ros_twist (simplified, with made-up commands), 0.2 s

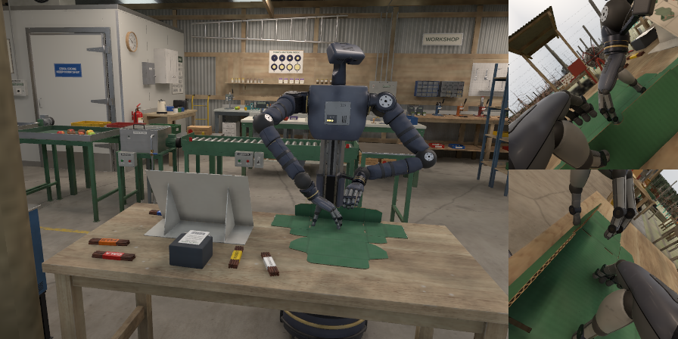R 453 -40 16, 1 2 -100, 4 100 2, 92, tips 15 -6 125, 21 101 125, 3 100 126, -13 101 122, -28 100 105. L 382 55 76, 48 -16 -86, -82 27 -51, 55, tips 14 -10 124, 21 -80 125, 4 -81 125, -12 -81 122, -27 -83 109. Base. Camera 2011 -123 611, -96 -15 -23, -16 99 2

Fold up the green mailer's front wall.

right_twist: {linear: {x: 0.000, y: 0.000, z: 0.000}, angular: {x: 0.00, y: 0.00, z: 0.00}}
right_gripper: {position: 0.096}
right_thumb: {thumb_x: 0.000, thumb_y: 0.000, thumb_z: 0.000}
right_index: {index_x: 0.000, index_y: 0.000, index_z: 0.000}
right_middle: {middle_x: 0.000, middle_y: 0.000, middle_z: 0.000}
right_ring: {ring_x: 0.000, ring_y: 0.000, ring_z: 0.000}
right_little: {little_x: 0.000, little_y: 0.000, little_z: 0.000}
left_twist: {linear: {x: 0.103, y: 0.003, z: -0.052}, angular: {x: 0.05, y: 0.24, z: 0.20}}
left_gripper: {position: 0.038}
left_thumb: {thumb_x: -0.002, thumb_y: -0.016, thumb_z: -0.002}
left_index: {index_x: 0.000, index_y: 0.000, index_z: 0.000}
left_middle: {middle_x: 0.000, middle_y: 0.000, middle_z: 0.000}
left_ring: {ring_x: 0.000, ring_y: 0.000, ring_z: 0.000}
left_little: {little_x: 0.000, little_y: 0.000, little_z: 0.000}
cmd_vel: {linear: {x: 0.000, y: 0.000}, angular: {z: 0.00}}
